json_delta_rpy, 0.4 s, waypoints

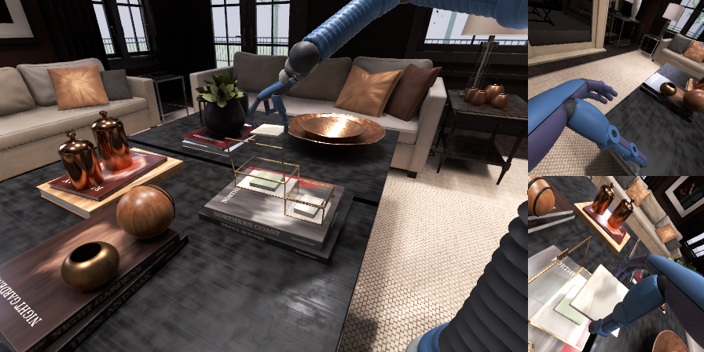R 548 -673 735, 0 1 -100, 74 -67 -1, 95, tips 16 -15 141, 24 94 142, 6 94 142, -9 35 58. L 715 66 748, 12 -80 -58, -96 -25 14, 116, tips 15 27 139, 23 -111 142, 6 -111 142, -11 -111 137. Camera 804 132 1020, -24 -84 -48, -96 28 0

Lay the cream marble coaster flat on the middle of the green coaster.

{"right": {"position": {"x": -0.8, "y": -9.5, "z": -121.5}, "rotation": {"roll": -0.3, "pitch": -0.2, "yaw": 0.0}, "grip": 0.69, "thumb": {"thumb_x": 1.3, "thumb_y": 21.0, "thumb_z": 3.0}, "index": {"index_x": -1.1, "index_y": -10.7, "index_z": 0.1}, "middle": {"middle_x": 0.3, "middle_y": -10.6, "middle_z": -0.9}, "ring": {"ring_x": 0.0, "ring_y": 0.1, "ring_z": 0.0}}, "left": {"position": {"x": 0.0, "y": 0.5, "z": 0.1}, "rotation": {"roll": -0.1, "pitch": -0.1, "yaw": 0.0}}}
